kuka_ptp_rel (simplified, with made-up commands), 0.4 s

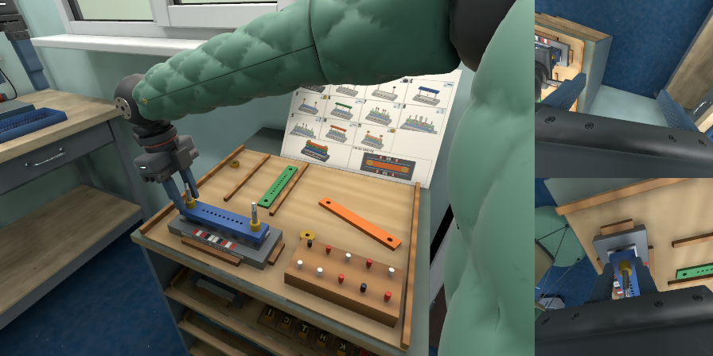R joints 116 7 -109 99 -66 84 -1, 654 161 81, -2 -22 -98, 100 -9 0, 32. L joints -8 128 26 114 130 -87 35, 589 405 324, 0 0 -100, 0 100 0, 110. Torso joints 473. Base. Camera 309 -170 431, 76 32 -56, 37 -93 -3

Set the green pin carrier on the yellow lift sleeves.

R: PTP_REL {A1 1.33, A2 0.43, A3 0.98, A4 -0.55, A5 1.87, A6 0.95, A7 3.08}
L: PTP_REL {A1 0.05, A2 -0.02, A3 0.00, A4 0.04, A5 0.00, A6 -0.01, A7 0.03}
